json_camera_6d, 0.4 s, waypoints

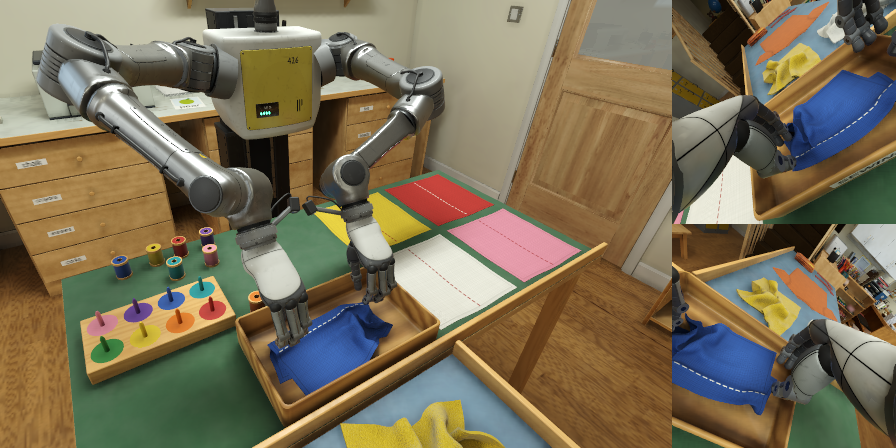R -81 169 647, -3 84 55, 54 48 -69, 30, tips 15 27 134, 25 73 135, 7 73 135, -11 74 131. L 56 135 778, -4 84 55, -53 -48 70, 24, tips 15 -31 135, 25 -71 135, 7 -71 135, -11 -71 131. Base. Camera 1360, 4 -84 -55
{"right": {"position": [-0.081, 0.169, 0.647], "rotation": [0.842, -0.272, 0.466, 0.538, 0.478, -0.694], "gripper": 0.030, "thumb": [0.015, 0.027, 0.134], "index": [0.025, 0.073, 0.135], "middle": [0.007, 0.073, 0.135], "ring": [-0.011, 0.074, 0.131]}, "left": {"position": [0.056, 0.135, 0.778], "rotation": [-0.844, 0.263, -0.467, -0.534, -0.479, 0.696], "gripper": 0.024, "thumb": [0.015, -0.031, 0.135], "index": [0.025, -0.071, 0.135], "middle": [0.007, -0.071, 0.135], "ring": [-0.011, -0.071, 0.131]}, "base": [0.000, 0.000, 0.000]}

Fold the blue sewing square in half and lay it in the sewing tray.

{"right": {"position": [-0.083, 0.177, 0.655], "rotation": [0.823, -0.283, 0.493, 0.567, 0.467, -0.678], "gripper": 0.018, "thumb": [0.015, 0.032, 0.134], "index": [0.025, 0.071, 0.135], "middle": [0.007, 0.071, 0.135], "ring": [-0.011, 0.070, 0.131]}, "left": {"position": [0.057, 0.138, 0.781], "rotation": [-0.844, 0.264, -0.467, -0.535, -0.479, 0.696], "gripper": 0.012, "thumb": [0.016, -0.034, 0.134], "index": [0.025, -0.068, 0.135], "middle": [0.007, -0.068, 0.135], "ring": [-0.011, -0.068, 0.131]}, "base": [0.000, 0.000, 0.000]}
